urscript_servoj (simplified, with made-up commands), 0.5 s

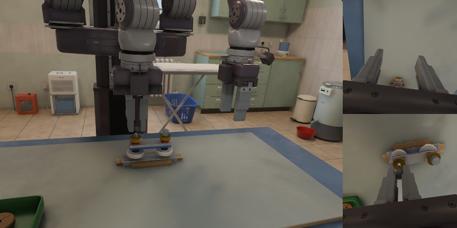R joints -23 44 27 74 0 36 22, 479 -10 108, -1 0 -100, 0 100 0, 14. L joints 7 17 62 67 0 34 -97, 452 234 121, 1 0 -100, 100 0 1, 60. Torso joints 835. Base. Camera 952 -72 308, -90 27 -34, 26 96 6
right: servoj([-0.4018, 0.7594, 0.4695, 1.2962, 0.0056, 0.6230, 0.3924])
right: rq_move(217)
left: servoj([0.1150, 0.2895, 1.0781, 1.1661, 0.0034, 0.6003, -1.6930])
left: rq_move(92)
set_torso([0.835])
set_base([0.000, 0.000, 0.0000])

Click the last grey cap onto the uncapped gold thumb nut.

right: servoj([-0.4093, 0.7577, 0.4895, 1.3139, 0.0057, 0.5882, 0.3995])
right: rq_move(225)
left: servoj([0.1145, 0.2906, 1.0777, 1.1653, 0.0026, 0.6004, -1.6918])
left: rq_move(91)
set_base([0.000, 0.000, 0.0003])
